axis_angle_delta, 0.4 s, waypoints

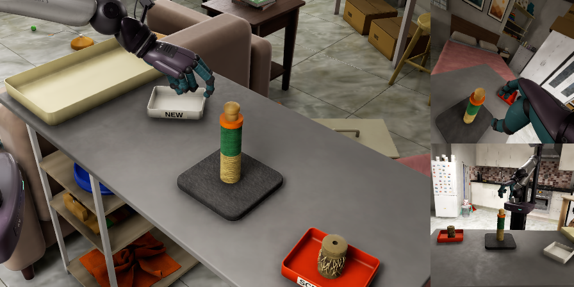R 552 103 311, 30 6 -95, 79 -57 22, 54, tips 15 12 124, 23 81 125, 6 81 125, -10 40 66, -21 39 60. Base. Camera 371 -842 889, 19 78 -60, 97 -24 0

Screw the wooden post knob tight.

done
